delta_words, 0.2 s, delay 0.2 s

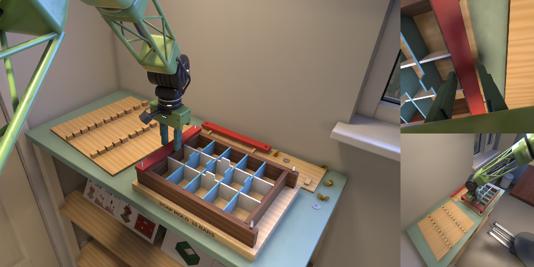R -73 544 755, 0 100 0, -81 0 58, 38. Base. Camera 632, 1 55 84, 100 -3 0

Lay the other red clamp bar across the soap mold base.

R right 28 up 33 away 21 tipaway 1 cw 12 open 6 B500500500
